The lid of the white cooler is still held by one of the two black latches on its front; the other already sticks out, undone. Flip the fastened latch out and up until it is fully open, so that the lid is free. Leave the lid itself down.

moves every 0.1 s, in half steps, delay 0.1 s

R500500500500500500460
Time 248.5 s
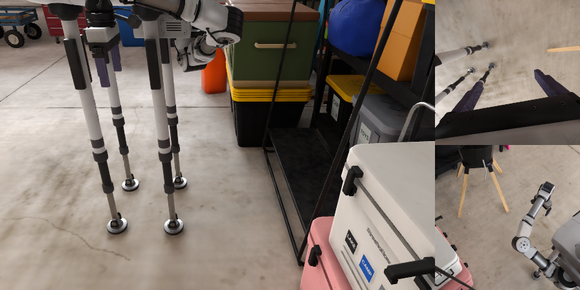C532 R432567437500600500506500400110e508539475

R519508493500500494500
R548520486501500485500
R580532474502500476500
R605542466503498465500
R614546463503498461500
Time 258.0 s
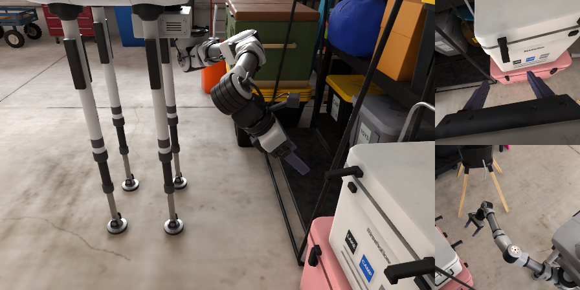C532 R551598391570571507510500401080e523555476

done
